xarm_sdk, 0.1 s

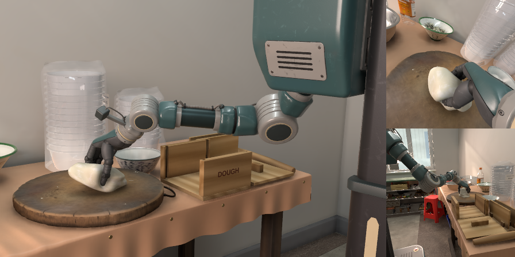R 620 65 71, 11 30 -95, 99 -14 7, 49, tips 12 12 125, 21 75 126, 5 76 126, -12 85 122, -27 77 109. Base. Camera -353 757 446, 66 -72 -21, -73 -68 2
arm.set_servo_cartesian([619.6, 64.8, 71.0, 176.1, -18.1, 83.1])
arm.set_gripper_position(433)
arm.move_thumb(11.7, 11.6, 124.5)
arm.move_index(21.0, 74.6, 125.9)
arm.move_middle(4.6, 76.4, 126.0)
arm.move_ring(-12.0, 85.4, 121.6)
arm.move_little(-26.8, 77.1, 109.2)
base.move(0.0, 0.0, 0.0)

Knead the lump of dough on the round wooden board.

arm.set_servo_cartesian([615.8, 63.9, 55.2, 179.9, -21.6, 75.7])
arm.set_gripper_position(366)
arm.move_thumb(15.7, 20.6, 124.5)
arm.move_index(21.4, 76.3, 125.4)
arm.move_middle(4.3, 76.0, 125.3)
arm.move_ring(-13.0, 72.4, 121.6)
arm.move_little(-28.0, 79.0, 109.4)
base.move(-0.1, 0.0, 0.0)
